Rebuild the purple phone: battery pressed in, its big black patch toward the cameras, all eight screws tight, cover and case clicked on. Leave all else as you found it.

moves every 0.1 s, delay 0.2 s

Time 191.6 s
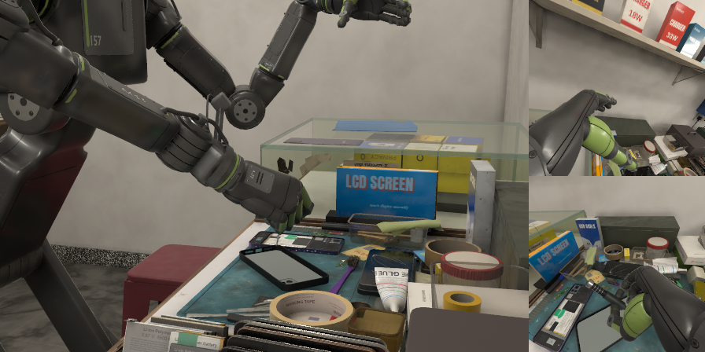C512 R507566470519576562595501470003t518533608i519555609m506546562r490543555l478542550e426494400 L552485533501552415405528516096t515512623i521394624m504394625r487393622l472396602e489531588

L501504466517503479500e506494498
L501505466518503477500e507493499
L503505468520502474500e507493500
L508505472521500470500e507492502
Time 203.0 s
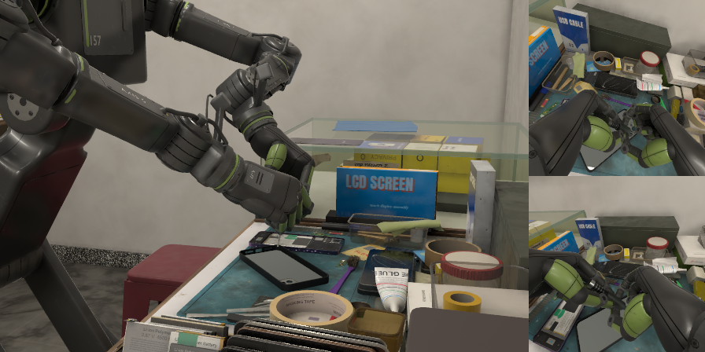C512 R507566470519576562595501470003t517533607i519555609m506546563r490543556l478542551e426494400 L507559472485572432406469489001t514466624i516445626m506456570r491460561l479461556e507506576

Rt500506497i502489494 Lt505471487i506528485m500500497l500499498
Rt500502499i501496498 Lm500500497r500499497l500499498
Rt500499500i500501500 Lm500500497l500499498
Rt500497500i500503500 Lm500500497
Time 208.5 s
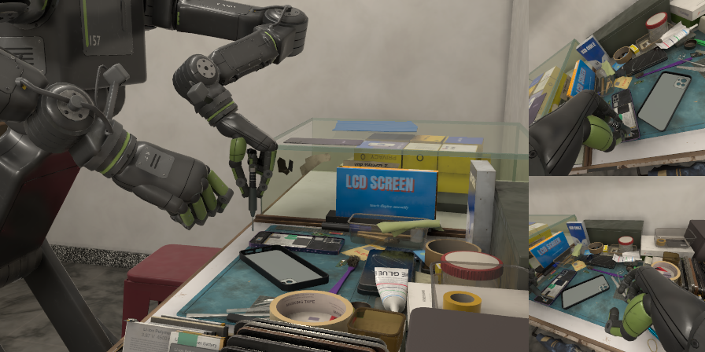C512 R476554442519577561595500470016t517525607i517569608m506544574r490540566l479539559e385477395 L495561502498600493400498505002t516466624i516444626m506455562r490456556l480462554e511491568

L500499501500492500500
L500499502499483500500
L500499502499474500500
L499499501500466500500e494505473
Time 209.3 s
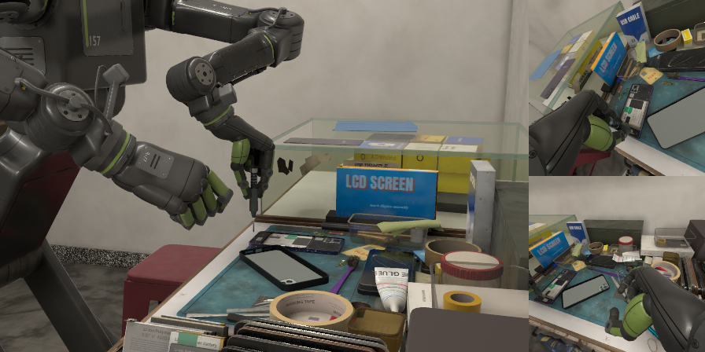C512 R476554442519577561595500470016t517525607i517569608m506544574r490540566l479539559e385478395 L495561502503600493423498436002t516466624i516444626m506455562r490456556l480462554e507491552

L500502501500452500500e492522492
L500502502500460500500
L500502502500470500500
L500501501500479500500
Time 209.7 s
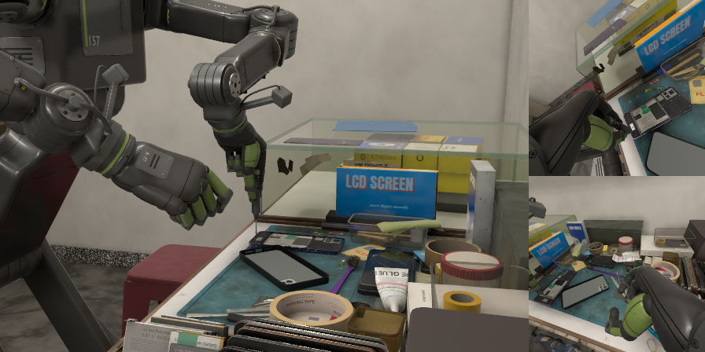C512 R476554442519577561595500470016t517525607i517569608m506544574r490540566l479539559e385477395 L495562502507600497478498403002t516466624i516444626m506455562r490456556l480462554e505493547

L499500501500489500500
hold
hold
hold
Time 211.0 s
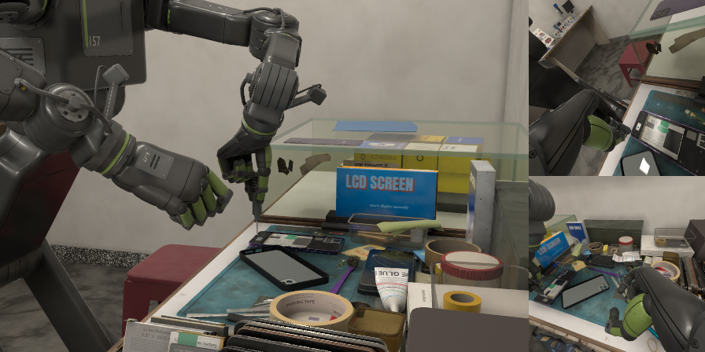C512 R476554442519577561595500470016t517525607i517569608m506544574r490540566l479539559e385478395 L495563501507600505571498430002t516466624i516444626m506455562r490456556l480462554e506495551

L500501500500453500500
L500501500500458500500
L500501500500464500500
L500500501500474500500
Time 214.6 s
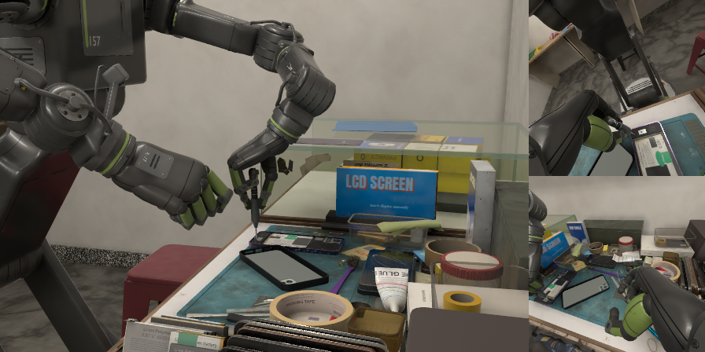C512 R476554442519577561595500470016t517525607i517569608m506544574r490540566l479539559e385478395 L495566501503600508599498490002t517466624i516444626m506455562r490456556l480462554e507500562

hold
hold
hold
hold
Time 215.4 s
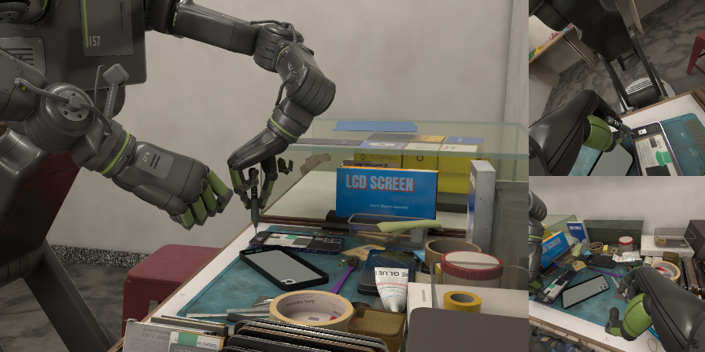C512 R476554442519577561595500470016t517525607i517569608m506544574r490540566l479539559e385478395 L494565501503600508599498490002t517466624i516444626m506455562r490456556l480462554e508500562

L499494501500495500500
L499496501500489500500
L500498501500486500500
L500498501500486500500
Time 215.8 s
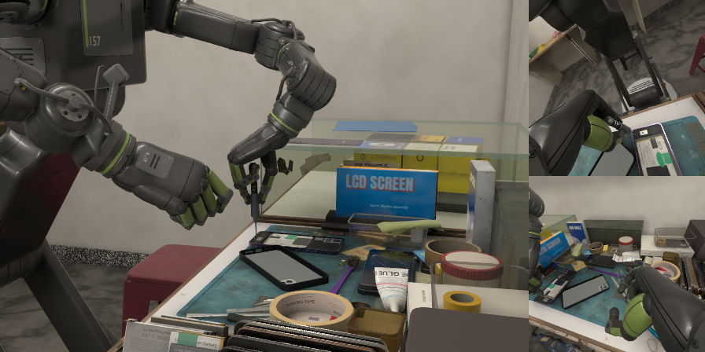C512 R476554442519577561595500470016t517525607i517569608m506544574r490540566l479539559e385478395 L494563501502600508600498498002t517466624i516444626m506455562r490456556l480462554e508499564

L500499501499486500500
L500500500499487500500
L500501501500487500500
L500501501500488500500
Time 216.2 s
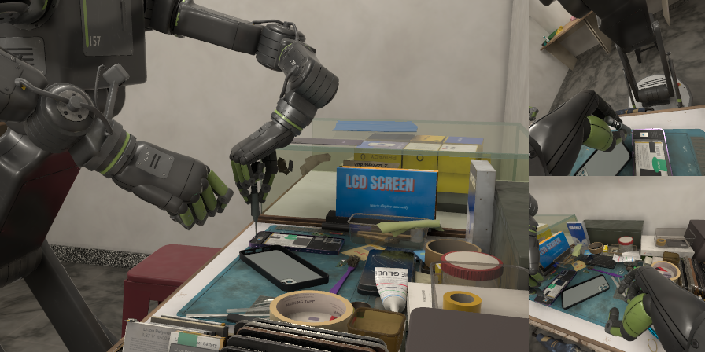C512 R476554442519577561595500470016t517525607i517569608m506544574r490540566l479539559e385478395 L495563501501600508599498516002t517466624i516444626m506455562r490456556l480462554e509499568

L500500501500492500500
hold
hold
L499501501499500500500
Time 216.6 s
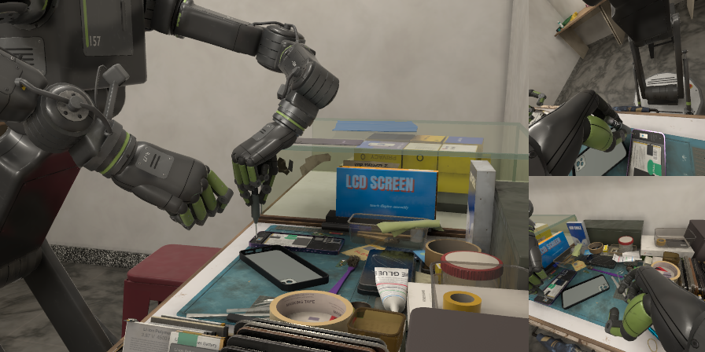C512 R476554442519577561595500470016t517525607i517569608m506544574r490540566l479539559e385478395 L495564501499600508595498530002t517466624i516444626m506455562r490456556l480462554e509500572

L499503502499500501500
L499503502
L500502502
L500502501
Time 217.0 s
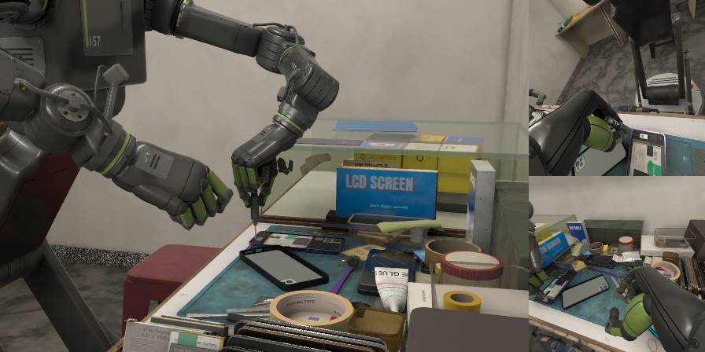C512 R476554442519577561595500470016t517525607i517569608m506544574r490540566l479539559e385478395 L495565501498600508595499530002t517466624i516444626m506455562r490456556l480462554e509501573

hold
L499501501
hold
hold
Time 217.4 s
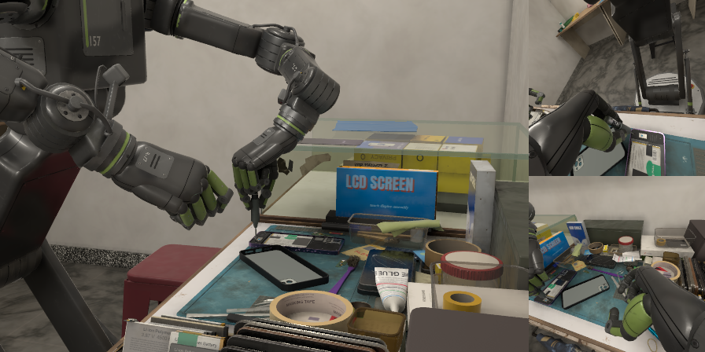C512 R476554442519577561595500470016t517525607i517569608m506544574r490540566l479539559e385478395 L495566501498600508595499530002t517466624i516444626m506455562r490456556l480462554e508501572

L499499501
L499497501
L499497501
hold
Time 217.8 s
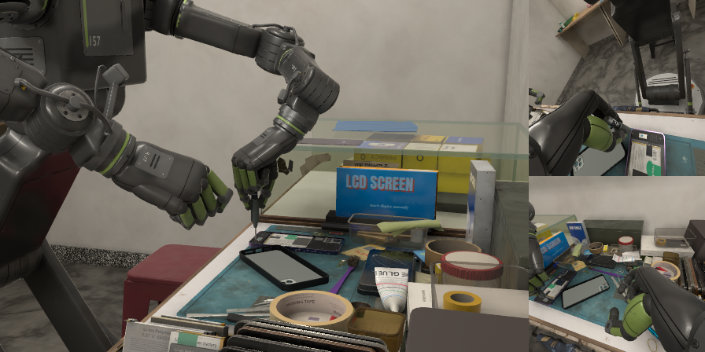C512 R476554442519577561595500470016t517525607i517569608m506544574r490540566l479539559e385478395 L495566501498600508595499530002t517466624i516444626m506455562r490456556l480462554e508501572

L499499501
L500501501
hold
L499501501
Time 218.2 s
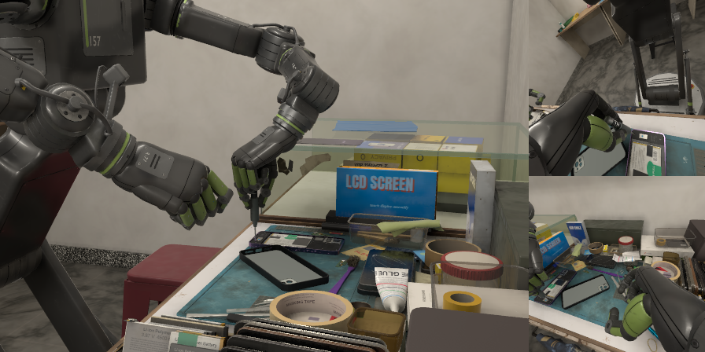C512 R476554442519577561595500470016t517525607i517569608m506544574r490540566l479539559e385478395 L495566501498600508595499530002t517466624i516444626m506455562r490456556l480462554e508501572

L499502501
hold
hold
hold
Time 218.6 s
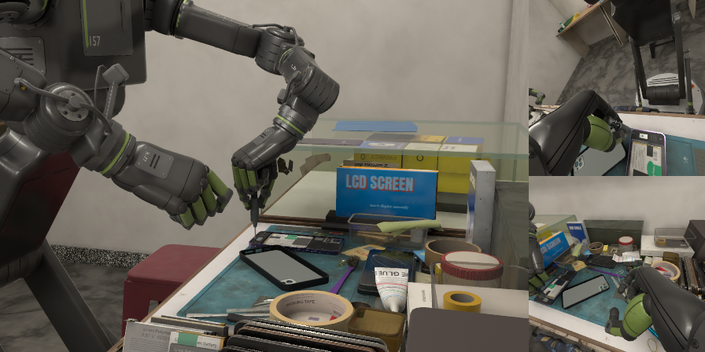C512 R476554442519577561595500470016t517525607i517569608m506544574r490540566l479539559e385478395 L495566500498600507595499530002t517466624i516444626m506455562r490456556l480462554e508501572

L499502501500507500500
L499501502500514500500
L499501502500519500500
L499501502500521500500
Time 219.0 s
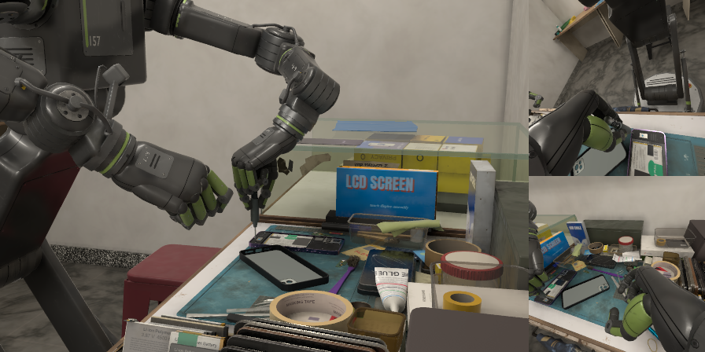C512 R476554443519577561595500470016t517525607i517569608m506544574r490540566l479539559e385478395 L495566500499600507597499523002t517466624i516444626m506455562r490456556l480462554e508501571

L498501502500520500500
L499501502500517500500
L499501502500510500500
hold
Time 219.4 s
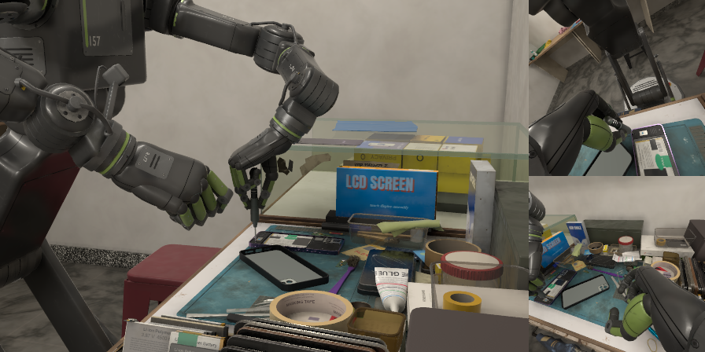C512 R476554442519577561595500470016t517525607i517569608m506544574r490540566l479539559e385478395 L494566501501600507600500495002t517466624i516444626m506455562r490456556l480462554e508500564

hold
hold
hold
hold
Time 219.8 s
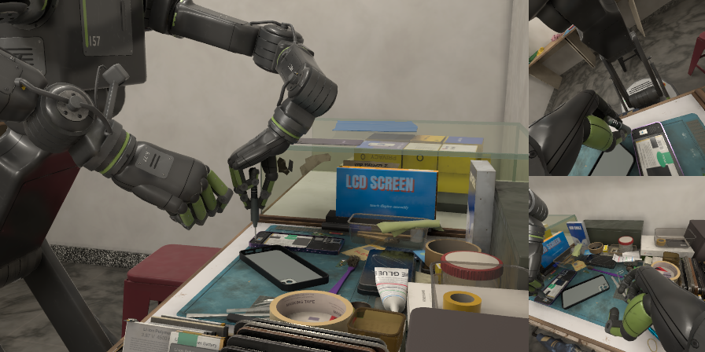C512 R476554442519577561595500470016t517525607i517569608m506544574r490540566l479539559e385478395 L494566501501600507599500490002t517466624i516444626m506455562r490456556l480462554e507500562

hold
hold
hold
hold
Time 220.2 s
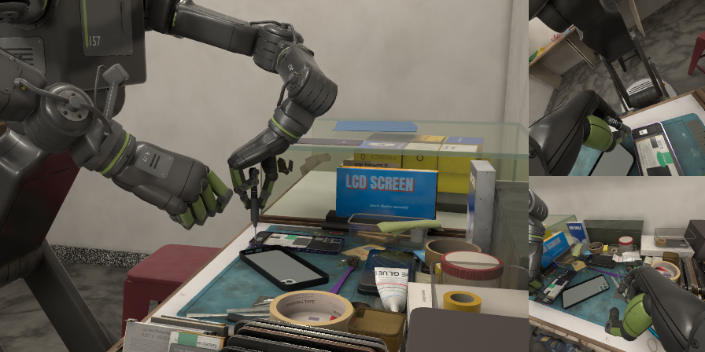C512 R476554442519577561595500470016t517525607i517569608m506544574r490540566l479539559e385478395 L494566501501600507599500490002t517466624i516444626m506455562r490456556l480462554e507500562

hold
hold
hold
L500501501500507500500
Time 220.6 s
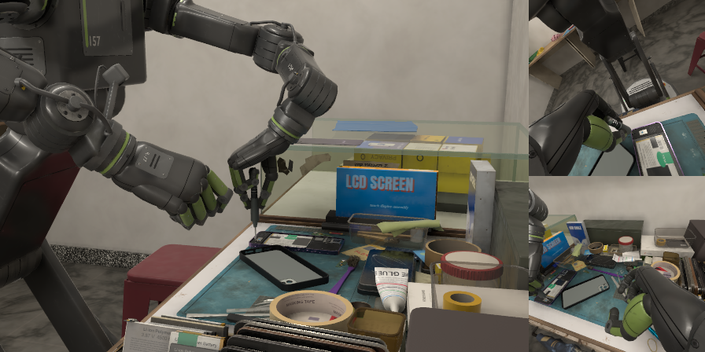C512 R476554442519577561595500470016t517525607i517569608m506544574r490540566l479539559e385478395 L494566501501600507599500490002t517466624i516444626m506455562r490456556l480462554e507500562

L500501501500514500500
L499501502500519500500
L498501502500521500500
L499501502500520500500
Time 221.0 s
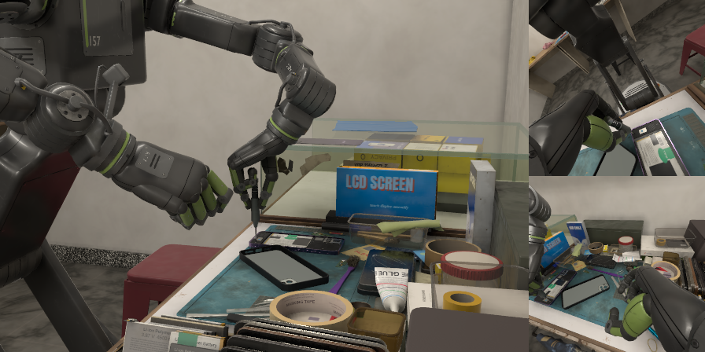C512 R476554442519577561595500470016t517525607i517569608m506544574r490540566l479539559e385478395 L494566501502600507596500473002t517466624i516444626m506455562r490456556l480462554e507499558

L499501502500517500500
L499501502500510500500
hold
L500501502
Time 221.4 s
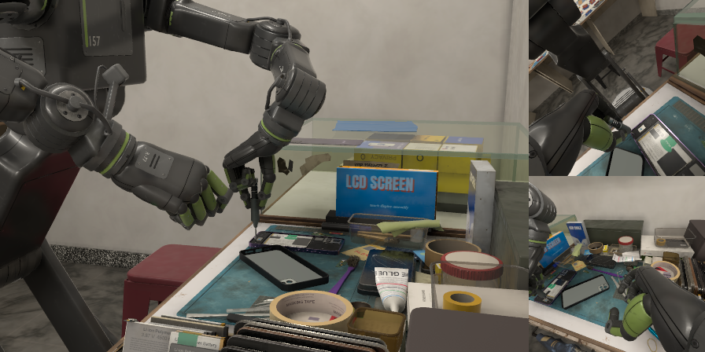C512 R476554442519577561595500470016t517525607i517569608m506544574r490540566l479539559e385478395 L494566501504600506588500452002t517466624i516444626m506455562r490456556l480462554e506499554

hold
hold
hold
hold
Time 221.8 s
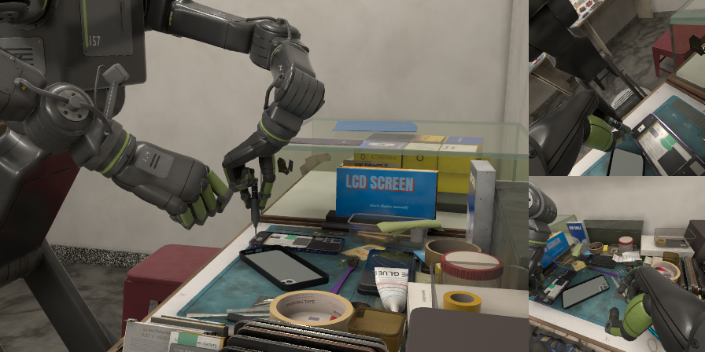C512 R476554442519577561595500470016t517525607i517569608m506544574r490540566l479539559e385478395 L494566501504600506587500451002t517466624i516444626m506455562r490456556l480462554e505498553

hold
hold
hold
hold
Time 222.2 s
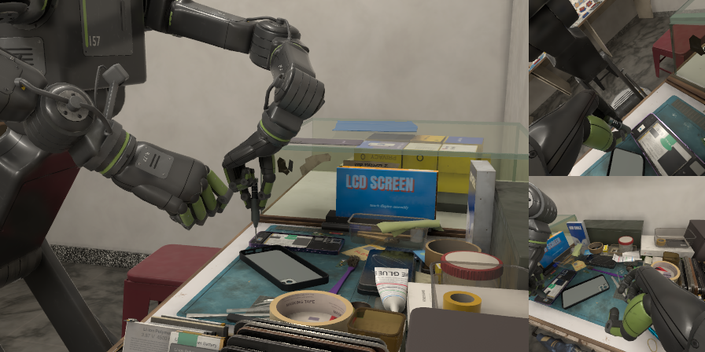C512 R476554442519577561595500470016t517525607i517569608m506544574r490540566l479539559e385478395 L494566501504600506587500451002t517466624i516444626m506455562r490456556l480462554e505498553

hold
hold
L499501502500507500500
L499501502500514500500
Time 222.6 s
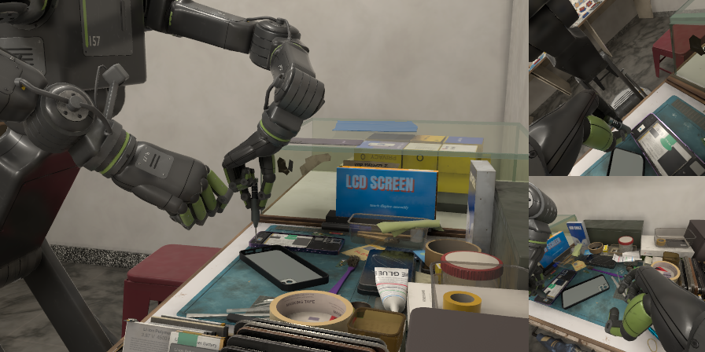C512 R476554442519577561595500470016t517525607i517569608m506544574r490540566l479539559e385478395 L494566501504600506587500451002t517466624i516444626m506455562r490456556l480462554e505498553

L499501502500519500500
L499501502500521500500
L500501503500520500500
L500501503500517500500
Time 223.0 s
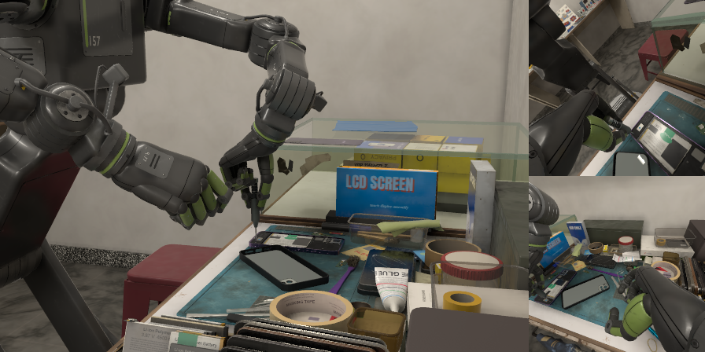C512 R476554442519577561595500470016t517525607i517569608m506544574r490540566l479539559e385478395 L494566501505600505572500431002t517466624i516444626m506455562r490456556l480462554e504497549

L499501502500510500500
hold
hold
L499498501
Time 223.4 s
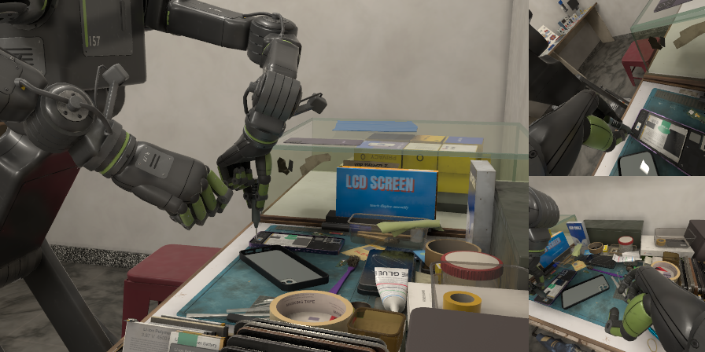C512 R476554442519577561595500470016t517525607i517569608m506544574r490540566l479539559e385478395 L495566501506600504561500420002t517466624i516444626m506455562r490456556l480462554e504496548

L499496501
L499494501
L500493501500499500500
L499494501500492500500
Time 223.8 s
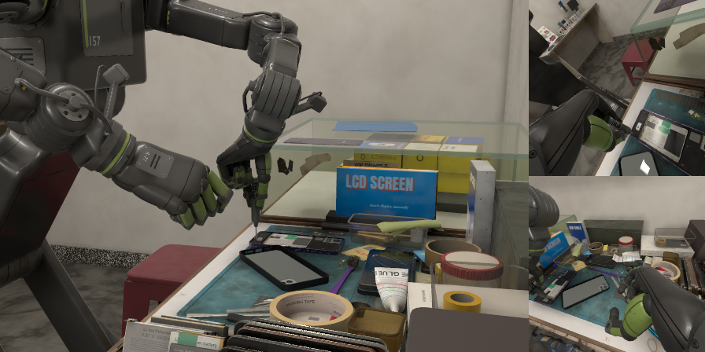C512 R476554442519577561595500470016t517525607i517569608m506544574r490540566l479539559e385478395 L494565501506600504560500420002t517466624i516444626m506455562r490456556l480462554e504496547

L499496501500484500500
L499498500500475500500
L500498500499466500500
L500498500499457500500
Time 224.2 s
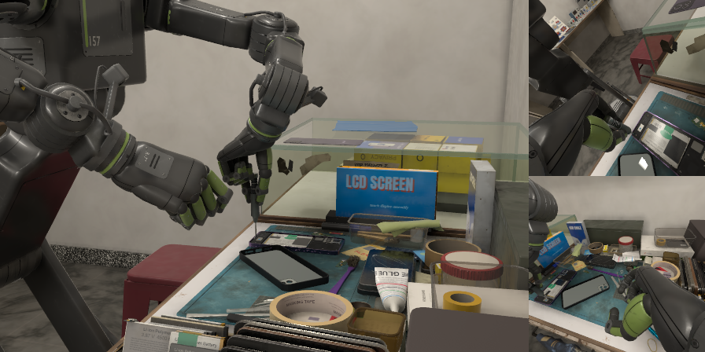C512 R476554442519577561595500470016t517525607i517569608m506544574r490540566l479539559e385478395 L494563501505600506577500436002t517466624i516444626m506455562r490456556l480462554e505496550

L501499500500451500500
L501500501500454500500
L500501501500461500500
L500501500499470500500
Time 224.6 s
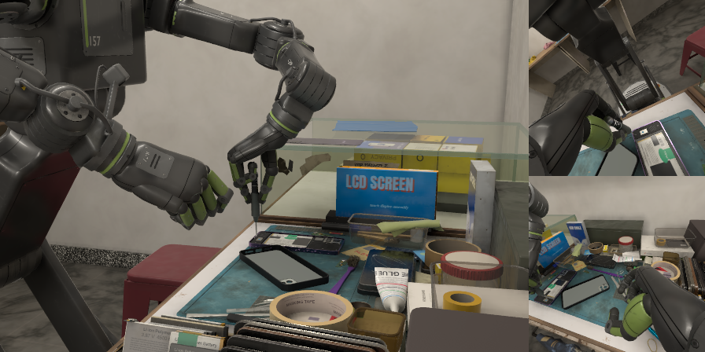C512 R476554442519577561595500470016t517525607i517569608m506544574r490540566l479539559e385478395 L495563501501600508600500497002t517466624i516444626m506455562r490456556l480462554e508499564

L499500500499479500500
L499500501500489500500
hold
L500499501
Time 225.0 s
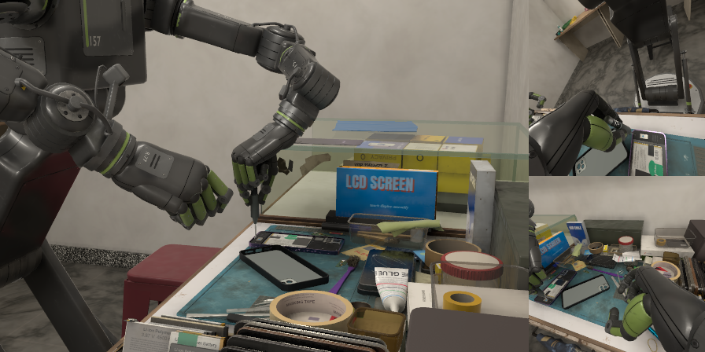C512 R476554442519577561595500470016t517525607i517569608m506544574r490540566l479539559e385478395 L495564501498600507596500529002t517466624i516444626m506455562r490456556l480462554e509501572

hold
hold
L500501501
L500503501
L499503501
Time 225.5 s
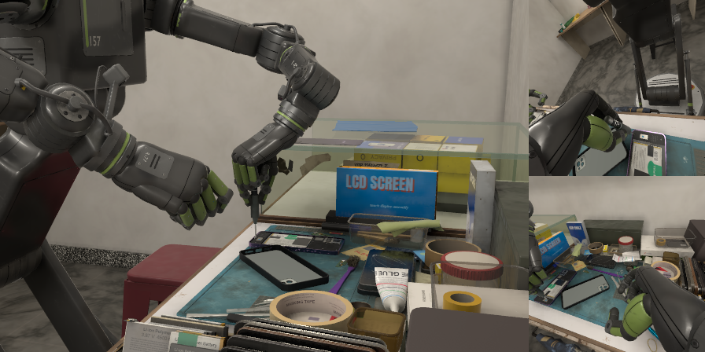C512 R476554442519577561595500470016t517525607i517569608m506544574r490540566l479539559e385478395 L495564500498600507595500530002t517466624i516444626m506455562r490456556l480462554e509501572

L499502501
L499502501
hold
L499500501
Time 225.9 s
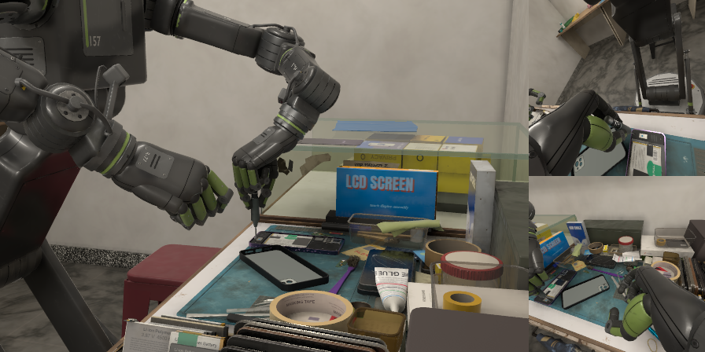C512 R476554442519577561595500470016t517525607i517569608m506544574r490540566l479539559e385478395 L495566500498600507595500530002t517466624i516444626m506455562r490456556l480462554e508501572

L499501501
hold
hold
L500498502
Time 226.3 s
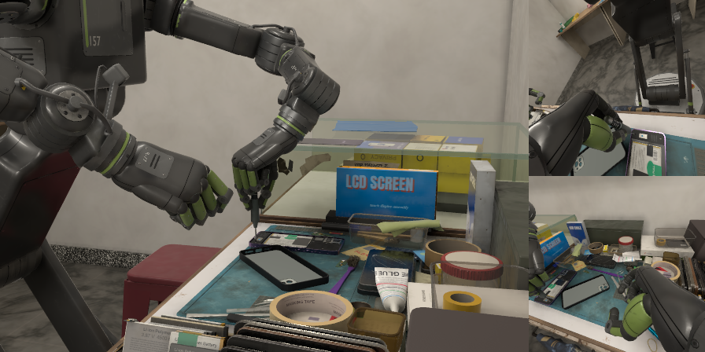C512 R476554442519577561595500470016t517525607i517569608m506544574r490540566l479539559e385478395 L495566500498600507595500530002t517466624i516444626m506455562r490456556l480462554e508502572

L500497502
L499497501499500500500
hold
L499499501
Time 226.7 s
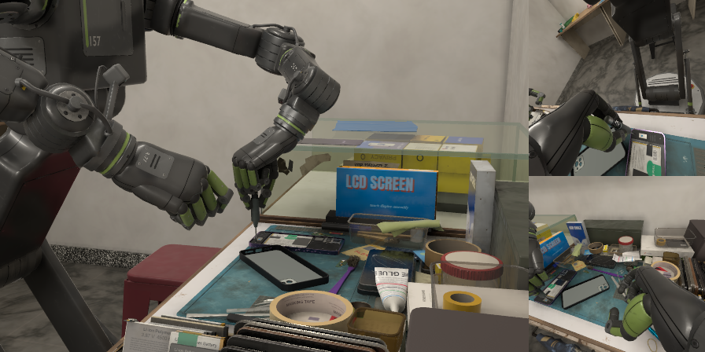C512 R476554442519577561595500470016t517525607i517569608m506544574r490540566l479539559e385478395 L495565501498600507595500530002t517466624i516444626m506455562r490456556l480462554e508501572

L500501501
L500502501
hold
L499502501
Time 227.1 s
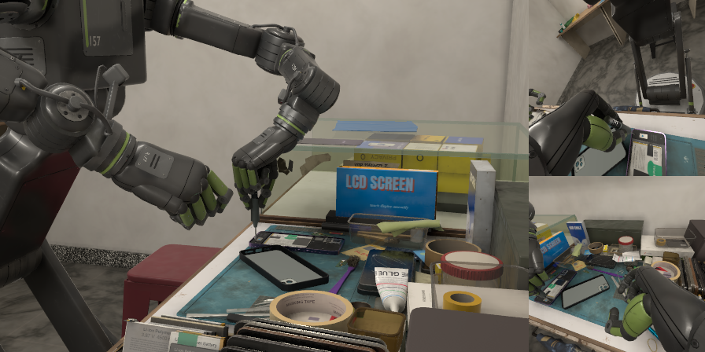C512 R476554442519577561595500470016t517525607i517569608m506544574r490540566l479539559e385478395 L495566500498600507595500530002t517466624i516444626m506455562r490456556l480462554e508502572

hold
hold
hold
L499502502500507500500
L499501502500514500500
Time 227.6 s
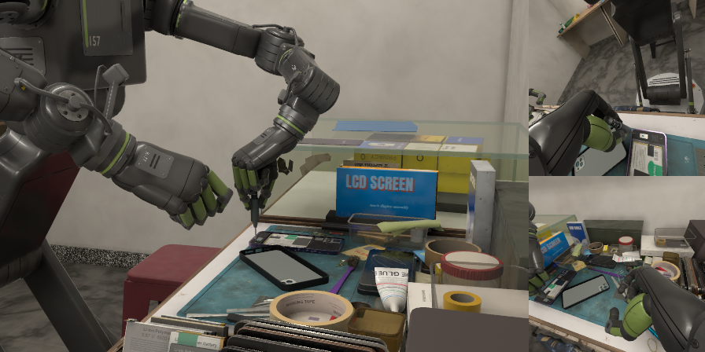C512 R476554442519577561595500470016t517525607i517569608m506544574r490540566l479539559e385478395 L495566500498600507595500530002t517466624i516444626m506455562r490456556l480462554e508502572

L499501502500519500500
L499501502500521500500
L498501502501523500500
L498501502501524500500
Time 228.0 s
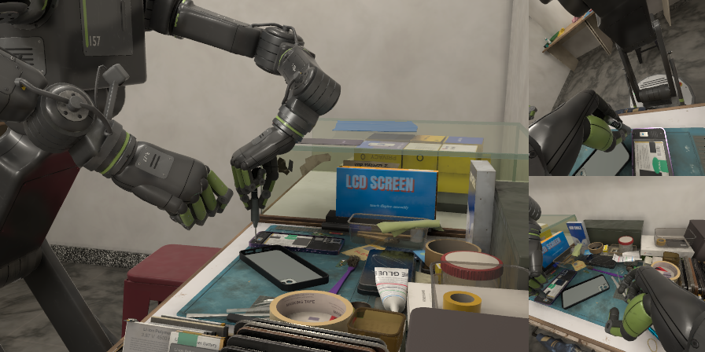C512 R476554442519577561595500470016t517525607i517569608m506544574r490540566l479539559e385478395 L495566500500600507600500505002t517466624i516444626m506455562r490456556l480462554e508501566

L499501502500523500500
L499501503500523500500
L499501503500523500500
L499501503500523500500
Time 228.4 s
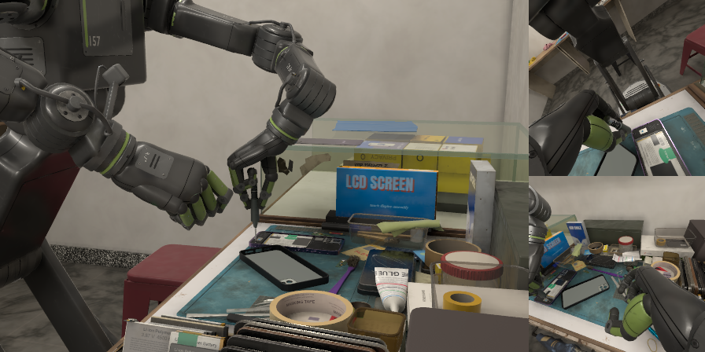C512 R476554442519577561595500470016t517525607i517569608m506544574r490540566l479539559e385478395 L494566501502600507596500472002t517466624i516444626m506455562r490456556l480462554e506500557

L499501502500520499500
L499501502500517499500
L500501502500510500500
hold
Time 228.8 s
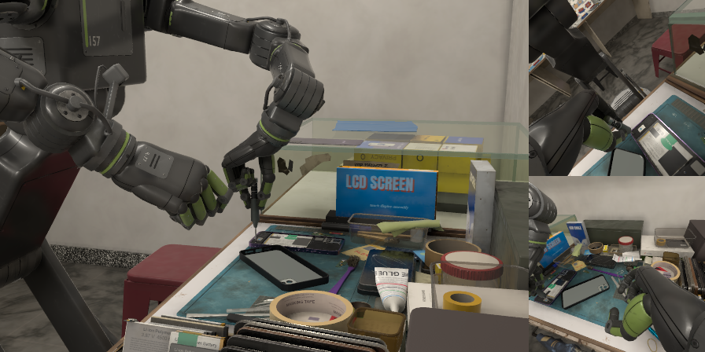C512 R476554442519577561595500470016t517525607i517569608m506544574r490540566l479539559e385478395 L494566501504600506585499447002t517466624i516444626m506455562r490456556l480462554e505498553

hold
hold
hold
hold
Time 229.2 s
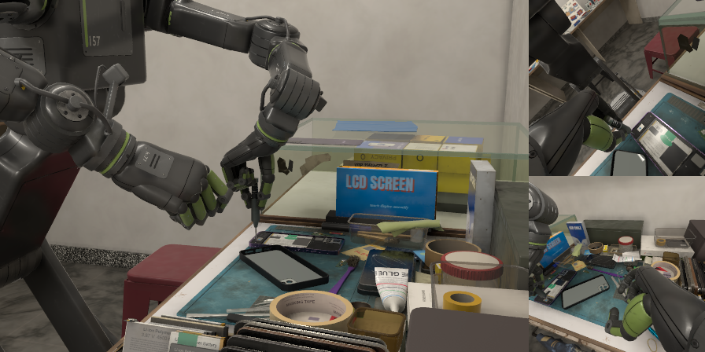C512 R476554442519577561595500470016t517525607i517569608m506544574r490540566l479539559e385478395 L494566501504600505582500443002t517466624i516444626m506455562r490456556l480462554e505498552

hold
hold
hold
hold
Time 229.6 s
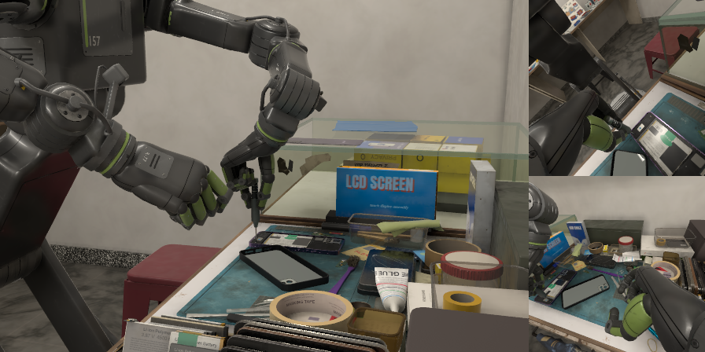C512 R476554442519577561595500470016t517525607i517569608m506544574r490540566l479539559e385478395 L494566501504600505582500443002t517466624i516444626m506455562r490456556l480462554e505498552

hold
hold
hold
L499501502500507500500
